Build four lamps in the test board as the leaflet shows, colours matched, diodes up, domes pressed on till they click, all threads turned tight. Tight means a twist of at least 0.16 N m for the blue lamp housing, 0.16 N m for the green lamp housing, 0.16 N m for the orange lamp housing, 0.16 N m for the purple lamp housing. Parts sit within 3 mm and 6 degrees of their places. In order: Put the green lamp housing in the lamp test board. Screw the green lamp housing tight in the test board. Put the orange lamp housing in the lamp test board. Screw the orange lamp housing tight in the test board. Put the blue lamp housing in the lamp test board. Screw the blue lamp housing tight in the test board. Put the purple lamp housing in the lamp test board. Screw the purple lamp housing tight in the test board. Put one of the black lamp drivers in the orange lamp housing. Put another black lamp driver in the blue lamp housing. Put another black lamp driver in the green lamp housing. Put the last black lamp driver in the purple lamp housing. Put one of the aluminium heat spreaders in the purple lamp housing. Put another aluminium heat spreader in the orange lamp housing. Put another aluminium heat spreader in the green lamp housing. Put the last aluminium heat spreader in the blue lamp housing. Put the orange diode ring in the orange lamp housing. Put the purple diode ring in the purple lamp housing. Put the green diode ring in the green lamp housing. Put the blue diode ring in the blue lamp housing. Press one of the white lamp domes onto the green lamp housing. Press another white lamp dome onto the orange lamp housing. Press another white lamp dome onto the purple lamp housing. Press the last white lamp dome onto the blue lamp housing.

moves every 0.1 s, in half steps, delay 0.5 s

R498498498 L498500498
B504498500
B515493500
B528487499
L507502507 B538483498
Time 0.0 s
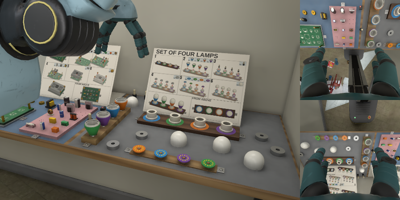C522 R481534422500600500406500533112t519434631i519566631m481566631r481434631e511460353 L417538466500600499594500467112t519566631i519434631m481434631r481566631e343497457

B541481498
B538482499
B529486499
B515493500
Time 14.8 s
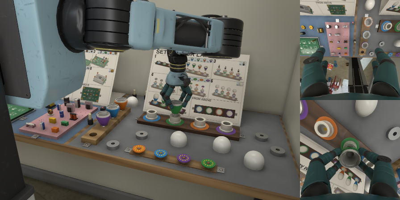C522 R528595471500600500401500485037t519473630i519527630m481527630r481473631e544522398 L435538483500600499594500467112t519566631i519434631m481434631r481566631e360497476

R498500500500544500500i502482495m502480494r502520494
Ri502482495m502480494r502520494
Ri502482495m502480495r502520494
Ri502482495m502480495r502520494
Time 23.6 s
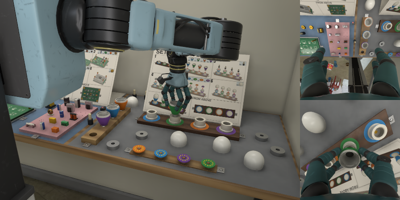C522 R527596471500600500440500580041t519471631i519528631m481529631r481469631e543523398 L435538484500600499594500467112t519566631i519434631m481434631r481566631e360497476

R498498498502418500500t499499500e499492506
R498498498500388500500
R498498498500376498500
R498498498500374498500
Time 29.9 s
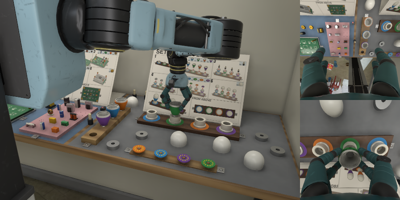C522 R528596471500600500414500552036t519474630i519526630m481527631r481473631e543523398 L435538483500600499594500467112t519566631i519434631m481434631r481566631e360497476

hold
Rt499508498i501486496m501485496r501516496
Rt500503499i500495499m500495499r500505499
Rt500499500i500501500m500501500r500499500
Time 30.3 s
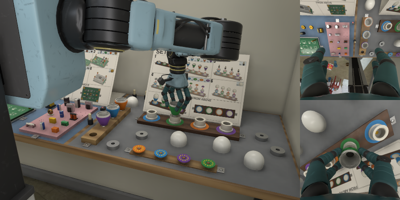C522 R527596471500600500440500580036t519474630i519526630m481527631r481473631e543524398 L435538483500600499594500467112t519566631i519434631m481434631r481566631e360497476

Rt500497500i500503500m500503500r500497500
Rt500496500i500505500m500505500r500496500
hold
Rm500503500
R498498498
R498498498500492500500
R498498498500458500500
R498498498500418500500t500499500i500501500
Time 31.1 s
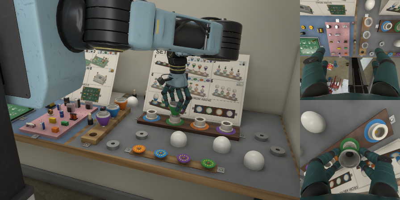C522 R527596471500600500440500580044t519469630i519530631m481531631r481468631e543523398 L435538484500600499594500467112t519566631i519434631m481434631r481566631e360497476

R498498498500388500500e500490502
R498498498502376500500
R498498498502374500500t500499500
R498498498500374500500t500499501i500501500m500501500
R498498498500374498500
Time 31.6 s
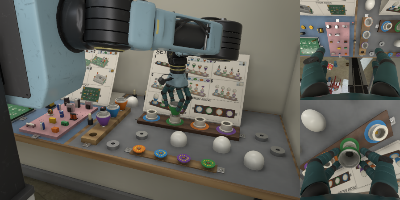C522 R527596471500600500429500571046t519469630i519531631m481532631r481468631e543523398 L435538484500600499594500467112t519566631i519434631m481434631r481566631e360497476

R498498498500372498500
R498500498500372500500
R498500498500374500500
R498498500500374500500
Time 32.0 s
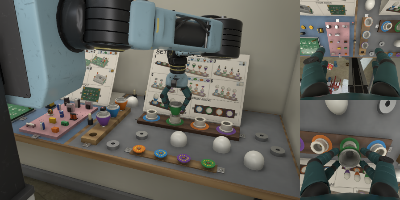C522 R527596471500600500400500496048t519468630i519532630m481532631r481468631e543522398 L435538484500600499594500467112t519566631i519434631m481434631r481566631e360497476

R498498500500374500500
R498498498500372500500e500490504
R498498498500372500500
R498498498502374500500
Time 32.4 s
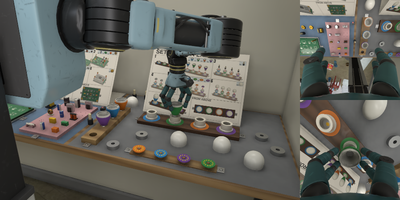C522 R527596471500600500431500428049t519467631i519532630m481533631r481468631e543522398 L435538484500600499594500467112t519566631i519434631m481434631r481566631e360497476

R498498498500374500500
R500498498500374500500
R500498498500374500500
R498498500500374500500
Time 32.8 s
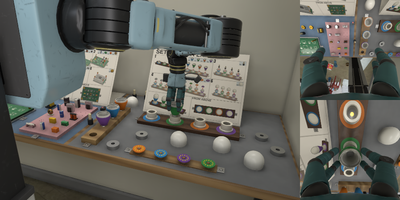C522 R527596471500600500491500400049t519467631i519532630m481533631r481468631e543521399 L435538484500600499594500467112t519566631i519434631m481434631r481566631e360497476

R498498500502374500500
R498498498502372500500
R498498498500372500500e500492502
R498500498500372500500
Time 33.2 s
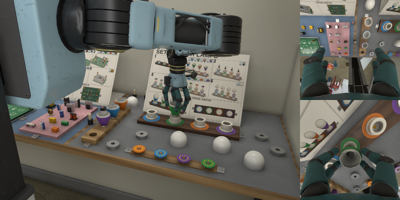C522 R527596471500600500562500422049t519467631i519532630m481533631r481468631e543521399 L435538484500600499594500467112t519566631i519434631m481434631r481566631e360497475

R498498500500380500500
R498498498500416500500
R498498498
hold
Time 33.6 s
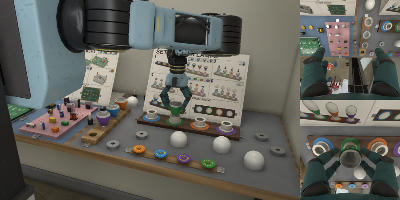C522 R527596471500600500599500487049t519467631i519532630m481533631r481468631e544520399 L435538484500600499594500467112t519566631i519434631m481434631r481566631e360497475

R498498498500498500500t499505500i500496500m500495500r500505500
hold
Rt500505500i500496500
Rt500505500i500496500m500495500r500505500
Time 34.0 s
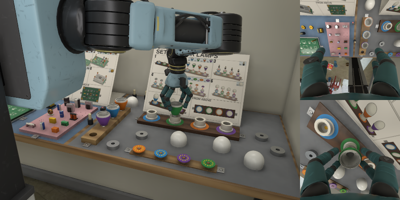C522 R527596471500600500588500548049t519467631i519532630m481533631r481468631e544520399 L435538484500600499594500467112t519566631i519434631m481434631r481566631e360497475

Ri500496500m500501500r500500501
Rt500505499i500493499m500492499r500508499
Rt500510497i500485497m500484496r500516496
Rm500483496
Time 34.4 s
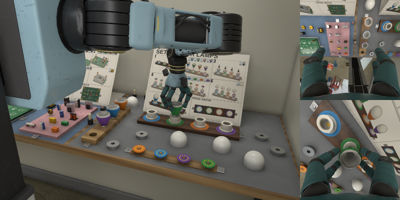C522 R527596471500600500586500550042t518471631i519529631m481530631r481471631e544520399 L435538484500600499594500467112t519566631i519434631m481434631r481566631e360497475

R498500500500506500500
R498500500500542500500
R498500500500584500500
R498500500500614500500
R498500498500624500500t500510497i500484496m500482495r500516495
R498500498500628500500t500511497i500482495m500480495r500519494
R498500498500628500500t500513496i500480493m500478493r500521493e498500504
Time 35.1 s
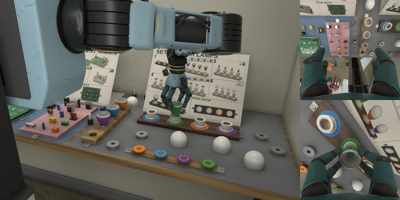C522 R527596471500600500588500548037t519474631i519527631m481528631r481473631e544520399 L435538483500600499594500467112t519566631i519434631m481434631r481566631e360497475

R498498498500628500500i500480494
R498498498500628500500
R498498498500628500500
R496498498500628498500
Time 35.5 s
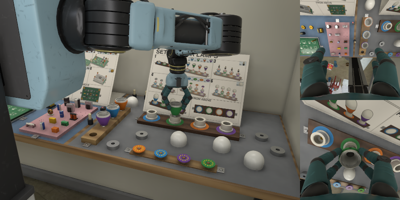C522 R527596471500600500599500485037t519474631i519527631m481528631r481473631e543521399 L435538484500600499594500467112t519566631i519434631m481434631r481566631e360497475

R496498498500628498500
R496498498500628498500
R496498500502628500500e497502506
R496498500502628500500
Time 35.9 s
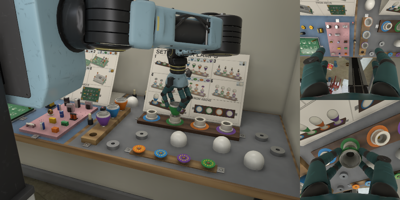C522 R528596471500600500560500420036t519474630i519527631m481528631r481474631e543521399 L435538484500600499594500467112t519566631i519434631m481434631r481566631e360497476

R496498500500628500500
R496498500500628500500
R496498500500628500500
R496498500500628500500
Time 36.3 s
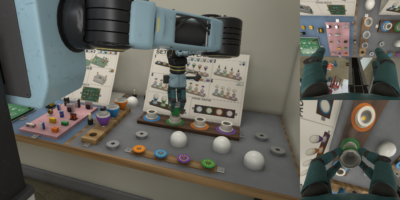C522 R528596471500600500487500401036t519474630i519527631m481528631r481474631e543522399 L435538484500600499594500467112t519566631i519434631m481434631r481566631e360497476

R496498500500628500500e497502508
R496498500500628498500
R496498502500626498500
R496498502500620500500
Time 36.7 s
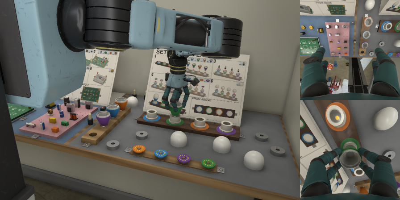C522 R528597471500600500422500438036t519474630i519527631m481528631r481474631e543522398 L435538483500600499594500467112t519566631i519434631m481434631r481566631e360497476

R496498502500584500500
R496498502500544500500
hold
hold
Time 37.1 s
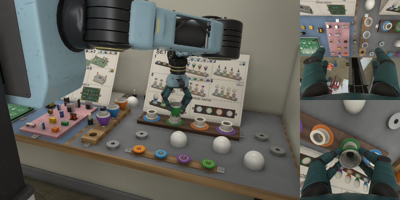C522 R528597471500600500402500519036t519474630i519527631m481528630r481474631e543523398 L435538483500600499594500467112t519566631i519434631m481434631r481566631e360497476

hold
Rt499510498i501486496m501484496r501516496
Rt500503499i500495499m500495499r500505499
Rt500499500i500501500m500501500r500499500
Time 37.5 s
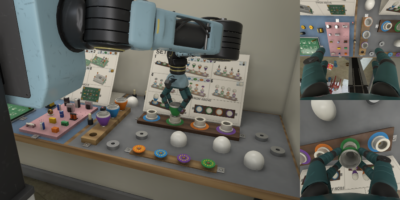C522 R528597471500600500415500553036t519474630i519526631m481528630r481474631e543523398 L435538483500600499594500467112t519566631i519434631m481434631r481566631e360497476

Rt500497500i500503500m500503500r500497500
R498498500t500496500i500506500m500505500r500496500
Rt500493500i500510500m500509500r500492500
Rt500492500m500506500r500492500
Rt500495500i500505500r500495500
Rt500498500
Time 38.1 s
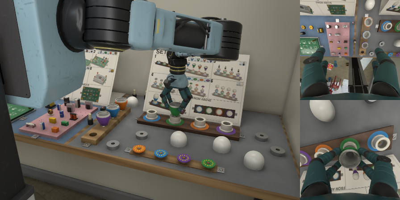C522 R527597471500600500416500554041t519470631i519528631m481529631r481470631e543523398 L435538484500600499594500467112t519566631i519434631m481434631r481566631e360497476

Rt500501500
hold
hold
R498472498
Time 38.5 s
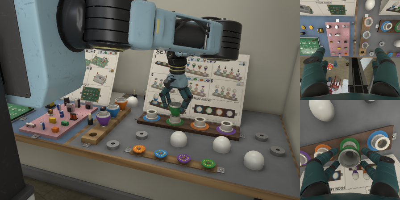C522 R527597471500600500416500554056t519463631i519536631m481536631r481464631e543523398 L435538484500600499594500467112t519566631i519434631m481434631r481566631e360497476

R494446501t500498500i500502500m500502500r500498500
R466430514502498500500
R432436529500494500500
R401462543500490500500e467488565
R381486553500486500500
R373504556500486500500
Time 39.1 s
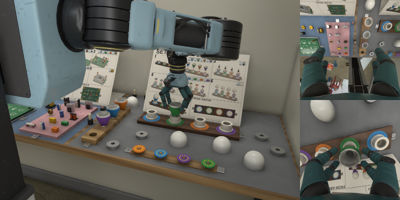C522 R527591472500600500416500554057t519463631i519537631m481536630r481463631e544522398 L435538484500600499594500467112t519566631i519434631m481434631r481566631e360497476

R371510556500486500500
R371510554500486500500
R371510554502486500500
R371512556502486500500
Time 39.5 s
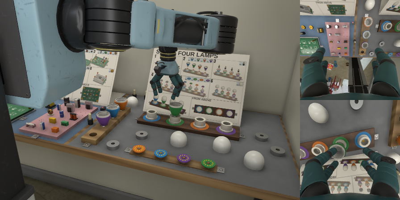C522 R513585478500600500413500549059t519462631i519538631m481537630r481462631e539520407 L435538483500600499594500467112t519566631i519434631m481434631r481566631e360497476

R377514555502486500500
R399522543502488500500
R426530530
R460524516504496500500
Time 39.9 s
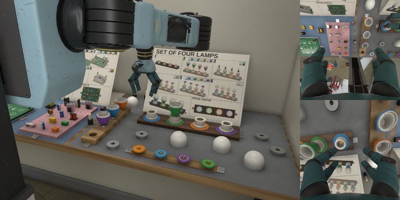C522 R491587488500600499409501542059t519462631i519538631m481537630r481462631e526522421 L435538484500600499594500467112t519566631i519434631m481434631r481566631e360497476

hold
hold
hold
R500500498
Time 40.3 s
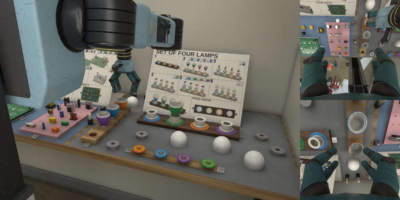C522 R473591497501600499406501535059t519462631i519538631m481537630r481462631e510524431 L435538484500600499594500467112t519566631i519434631m481434631r481566631e360497476

R500504498
R500520496
R501538494
R501550494
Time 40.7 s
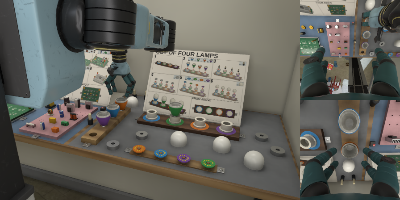C522 R471593498500600500406500534059t519462631i519538631m481537630r481462631e508525432 L435538484500600499594500467112t519566631i519434631m481434631r481566631e360497476

R500550496
R500534498
hold
hold
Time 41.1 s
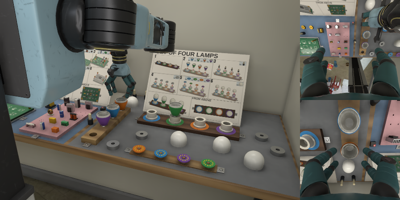C522 R471597497500600500406500535059t519462631i519538631m481537630r481462631e508526432 L435538484500600499594500467112t519566631i519434631m481434631r481566631e360497476

Rt500506500i500494500m500494500r500506500
Rt500512500i500488500m500488500r500512500
Rt500512500r500512500
Rt500502500i500496500m500496500r500504500
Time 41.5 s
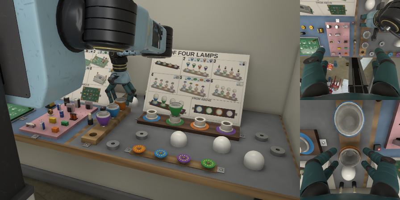C522 R471603497500600500406500534059t519462631i519538631m481537630r481462631e506530431 L435538484500600499594500467112t519566631i519434631m481434631r481566631e360497476

Rt500505499i500490498m500490498r500509498
Rt500510497i500483495m500482495r500517495
Rt500514496i500479494m500479494r500521494
Ri500481495
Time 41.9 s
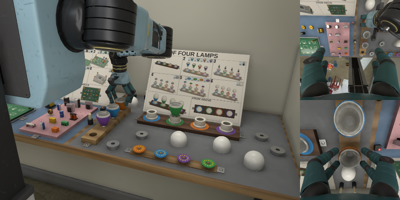C522 R471603497500600500406500534042t519471631i519530631m481530631r481470631e506530431 L435538484500600499594500467112t519566631i519434631m481434631r481566631e360497476

hold
hold
R500474498
R500448496
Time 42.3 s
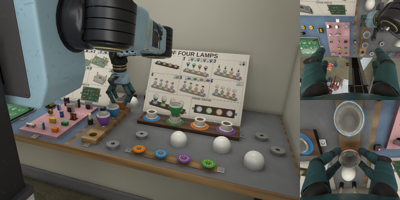C522 R471603497500600500406500534038t519473630i519527630m481527630r481472631e506530431 L435538484500600499594500467112t519566631i519434631m481434631r481566631e360497476

R504412496500498502500
R511394491498490502500
R542400481498466500500
R574422466500440500500
R604452453500418500500
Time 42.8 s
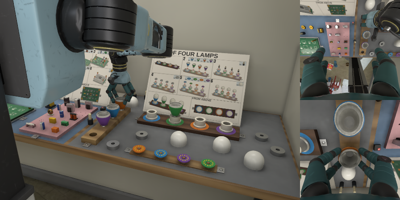C522 R471599498500600501406500535037t519473630i519527630m481527630r481472631e507528431 L435538484500600499594500467112t519566631i519434631m481434631r481566631e360497476

R617470447498406500500
R621482445498402500500
R621484445498400500500
R621484445498400500500
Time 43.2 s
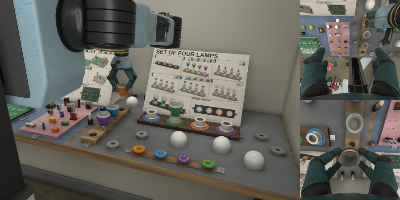C522 R476583495500600501402500518037t519473630i519527630m481527630r481472631e516521429 L435538484500600499594500467112t519566631i519434631m481434631r481566631e360497476

R621484445498400498500
R623484445498402498500
R621486447500402498500
R621486447500402500500
